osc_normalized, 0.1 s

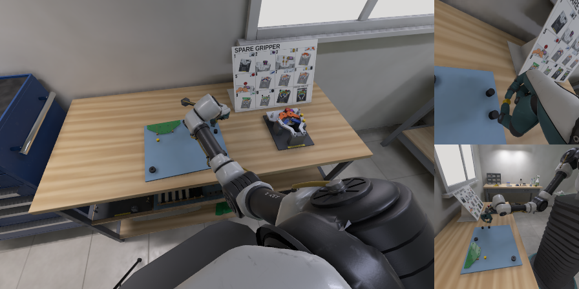R 568 -351 860, 3 -3 -100, 60 -80 4, 2, tips 18 34 106, 19 57 108, 7 44 66, -10 42 59, -21 41 53. Base. Head -31 53. Camera 61 -42 1494, 51 -31 -80, -52 -85 0

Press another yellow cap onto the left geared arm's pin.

[-0.071, -0.124, 0.018, 0.003, -0.002, 0.016, 1.00, 0.000, 0.000, 0.000, 0.000, 0.000, 0.000, 0.000, 0.000, 0.000, 0.000, 0.000, 0.000, 0.000, 0.000, 0.000, 0.000, 0.000, 0.000, 0.000, 0.000]
